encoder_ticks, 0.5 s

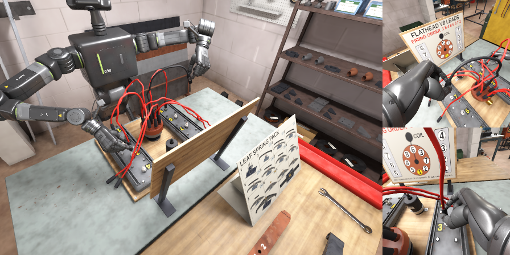R joints 74 64 -85 116 43 -36 102, 512 -171 151, 19 66 -72, 97 -25 2, 3, tips 15 35 123, 16 59 124, 7 45 63, -10 43 56, -22 41 51. L joints 106 53 -81 90 111 -69 30, 505 178 363, -21 -44 -87, -94 34 6, 2, tips 15 -36 123, 16 -60 124, 7 -45 62, -11 -43 56, -22 -42 51. Torso joints 325. Base. Camera 1071 -338 764, -52 51 -68, 66 75 5
2890,2776,1076,3364,2532,1637,3206,3,15,35,123,16,59,124,7,45,63,-10,43,56,-22,41,51,3257,2654,1122,3072,3308,1262,2388,2,15,-36,123,16,-60,124,7,-45,62,-11,-43,56,-22,-42,51,325,0,0,2048

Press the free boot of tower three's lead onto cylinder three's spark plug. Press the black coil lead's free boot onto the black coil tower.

2887,2777,1079,3369,2526,1633,3217,0,20,65,108,22,30,109,7,45,63,-10,44,56,-21,41,51,3205,2385,1153,2694,3378,1246,2198,0,19,-66,108,22,-30,108,7,-45,63,-10,-43,56,-22,-42,51,322,0,0,2048
